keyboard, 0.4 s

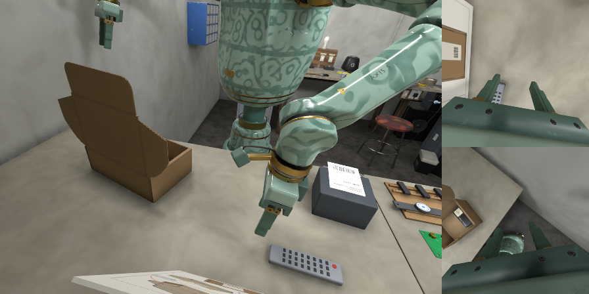R -382 121 811, -20 97 -14, -60 -1 80, 55. L 109 349 305, -15 99 4, 25 0 97, 62. Base. Camera 414, 3 53 85, 100 -6 0

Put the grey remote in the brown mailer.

L> d71 f19 s62 e2
